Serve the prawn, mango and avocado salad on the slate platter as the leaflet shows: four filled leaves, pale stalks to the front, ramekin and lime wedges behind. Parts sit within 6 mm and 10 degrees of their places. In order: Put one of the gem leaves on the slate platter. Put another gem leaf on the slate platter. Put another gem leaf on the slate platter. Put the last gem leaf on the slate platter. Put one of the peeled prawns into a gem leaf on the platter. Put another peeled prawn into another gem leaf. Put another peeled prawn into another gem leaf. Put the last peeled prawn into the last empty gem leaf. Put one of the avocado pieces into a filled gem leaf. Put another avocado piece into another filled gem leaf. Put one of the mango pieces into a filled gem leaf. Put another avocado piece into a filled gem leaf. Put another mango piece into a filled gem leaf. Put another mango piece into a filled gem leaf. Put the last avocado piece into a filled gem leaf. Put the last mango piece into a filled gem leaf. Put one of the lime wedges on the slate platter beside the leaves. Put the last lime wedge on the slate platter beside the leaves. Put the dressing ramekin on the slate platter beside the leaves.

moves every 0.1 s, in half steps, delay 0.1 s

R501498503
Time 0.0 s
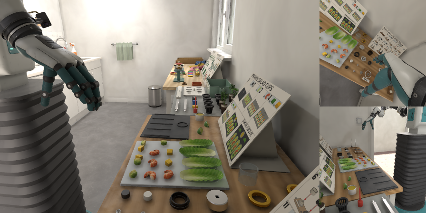C519 R450535352500600500599500485096t515488623i521606624m504606625r487607622l472604602e359458317

R501504503
R501518503e498530496
R502536504e499548495
R502548504e497564493
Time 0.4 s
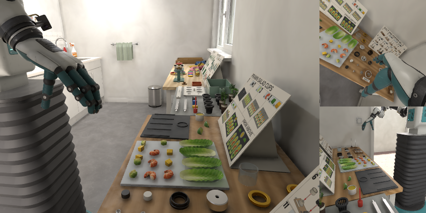C519 R450539352500600500599500485096t515488623i521606624m504606625r487607622l472604602e360463316

R501542503e495566492
R501528503e491558492
R500510504e490540494
Re492522498
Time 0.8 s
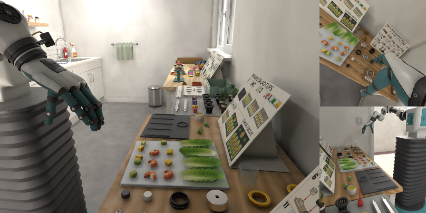C519 R450546352500600500599500485096t515488623i521606624m504606625r487607622l472604602e359473315

hold
hold
hold
hold
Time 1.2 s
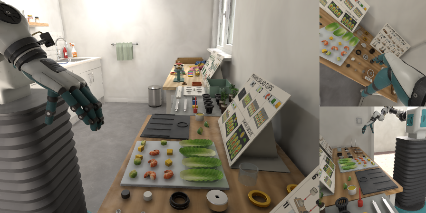C519 R450545352500600500599500485096t515488623i521606624m504606625r487607622l472604602e359473315

B501499503
B505494514
B511486529
B517479544
B523473557
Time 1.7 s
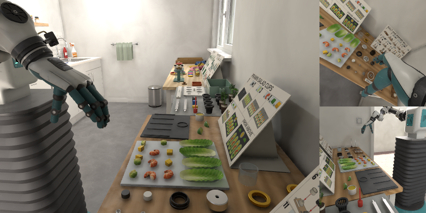C519 R456545355500600500600500491096t515488623i521606624m504606625r487607622l472604602e372474310

B526470566
B528468570
B528468571
B526470567
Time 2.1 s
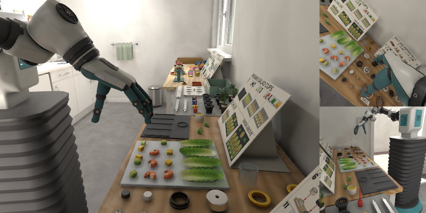C519 R482546360500600500599500511096t515488623i521606624m504606625r487607622l472604602e407473301

B523474559
B518479547
R497496505 B512485533
B506493516
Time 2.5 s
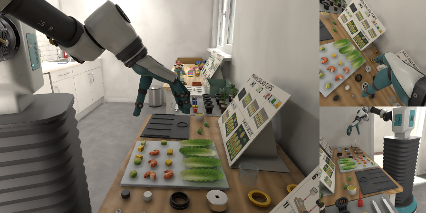C519 R501546370499600500596501527096t515488623i521606624m504606625r487607622l472604602e434472300

hold
hold
hold
hold
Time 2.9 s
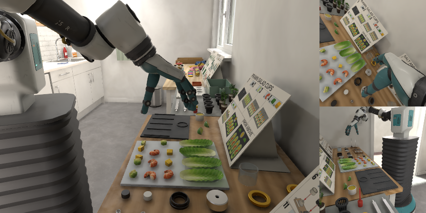C519 R501545372500600500596500528096t515488623i521606624m504606625r487607622l472604602e435473300

hold
hold
hold
hold
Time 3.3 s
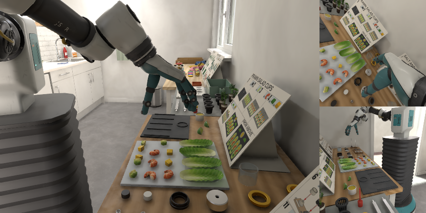C519 R502546371500600500596500528096t515488623i521606624m504606625r487607622l472604602e435473300

hold
hold
Ri501500500m501500500r500484501l500495502
Ri502500500r500456492l502471507
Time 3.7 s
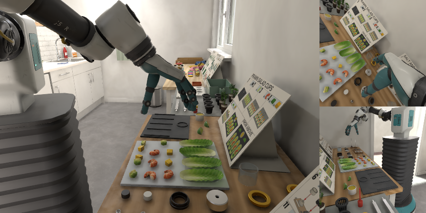C519 R502546372500600500596500528096t515488623i521606624m504606625r487606622l472604602e435473300

Rm502500500r502438465l506442491
Ri502500500r503451448l507441464
Rr503477457l505466455
Rr501496479l501493467
